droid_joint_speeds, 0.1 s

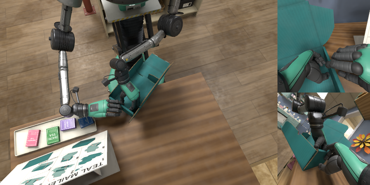R joints 18 32 -6 67 113 -84 -98, 462 -225 847, 14 66 -74, 15 72 67, 26, tips 15 29 124, 24 80 126, 4 61 125, -12 65 122, -27 67 109. L joints 37 -12 -69 72 -16 -85 116, 463 -177 825, 26 -34 -90, -79 -62 0, 29, tips 15 -25 125, 20 -69 125, 4 -69 126, -12 -68 121, -27 -72 109. Torso joints 305. Base. Camera 700 -198 1598, -35 12 -93, 32 95 1

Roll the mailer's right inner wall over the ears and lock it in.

[0.00, -0.01, -0.01, -0.02, 0.00, 0.00, -0.02, 0.88, 0.000, 0.000, 0.000, 0.000, 0.000, 0.000, 0.000, 0.000, 0.000, 0.000, 0.000, 0.000, 0.000, 0.000, 0.000, 0.03, 0.01, -0.04, -0.02, 0.04, 0.01, 0.04, 0.69, 0.000, 0.000, 0.000, 0.000, 0.000, 0.000, 0.000, 0.000, 0.000, 0.000, 0.000, 0.000, 0.000, 0.000, 0.000, 0.005, 0.000, 0.000, 0.00]
